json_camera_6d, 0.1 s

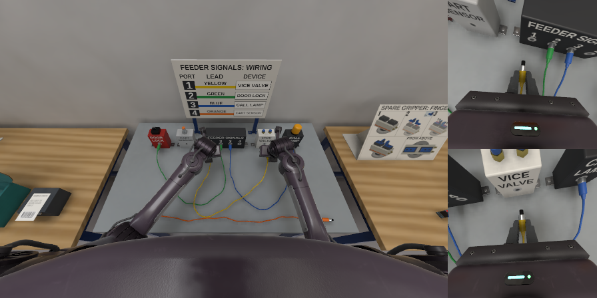R 218 28 778, 4 17 98, 100 6 -5, 13. L -72 32 773, -3 17 98, 99 -12 5, 13. Base. Head 0 55. Camera 724, 0 -57 -82
{"right": {"position": [0.218, 0.028, 0.778], "rotation": [0.069, -0.984, 0.166, 0.997, 0.061, -0.049], "gripper": 0.013}, "left": {"position": [-0.072, 0.032, 0.773], "rotation": [-0.129, -0.978, 0.167, 0.991, -0.123, 0.047], "gripper": 0.013}, "base": [0.000, 0.000, 0.000], "head": [0.000, 0.961]}

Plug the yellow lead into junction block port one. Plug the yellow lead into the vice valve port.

{"right": {"position": [0.218, 0.015, 0.802], "rotation": [0.010, -0.986, 0.165, 1.000, 0.009, -0.006], "gripper": 0.000}, "left": {"position": [-0.063, 0.017, 0.801], "rotation": [-0.035, -0.984, 0.173, 0.999, -0.039, -0.021], "gripper": 0.000}, "base": [0.000, 0.000, 0.000], "head": [-0.003, 0.961]}
